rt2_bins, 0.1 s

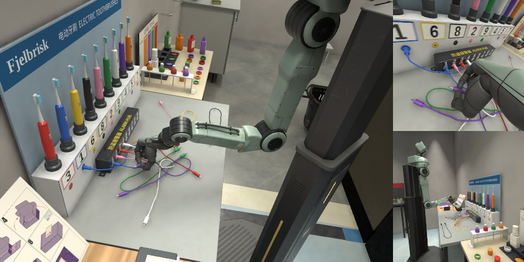R 359 391 58, -3 35 -94, 98 -17 -9, 0, tips 23 41 128, 25 66 130, 8 54 76, -14 52 67. Base. Camera -314 815 844, 55 -58 -60, -66 -75 11

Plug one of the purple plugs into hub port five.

0 138 115 127 128 131 115 255 128 128 128 128 128 128 128 128 128 128 128 128 128 128 128
